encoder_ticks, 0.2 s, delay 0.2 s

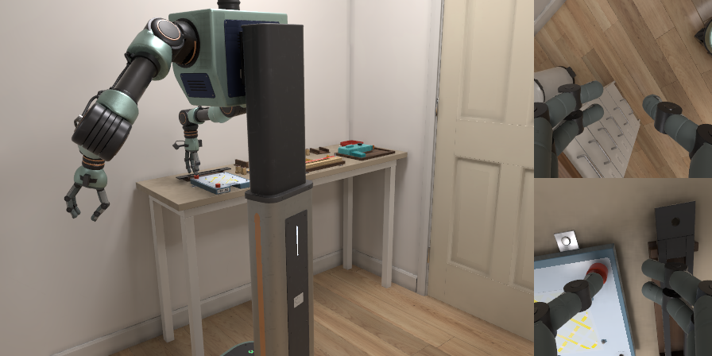R joints 44 7 38 5 -82 15, 620 -311 54, 0 0 -100, 93 -36 0, 34, tips 0 -27 146, 12 25 146, -12 25 147. L joints -37 50 132 23 -76 73, 309 372 112, 25 14 -96, -74 -60 -29, 35, tips 0 27 146, 12 -26 147, -12 -25 146. Torso joints 824. Base. Camera -924 1015 539, 63 -74 -26, -77 -64 -3
2546,2130,2479,2107,1115,2220,34,0,-27,146,12,25,146,-12,25,147,1629,2621,3554,2308,1179,2874,35,0,27,146,12,-26,147,-12,-25,146,824,0,0,2048

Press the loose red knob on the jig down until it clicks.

2586,2128,2373,2103,1180,2212,33,0,-26,145,12,25,146,-12,25,147,1640,2608,3551,2307,1169,2860,35,0,27,146,12,-25,147,-12,-25,146,823,0,0,2048
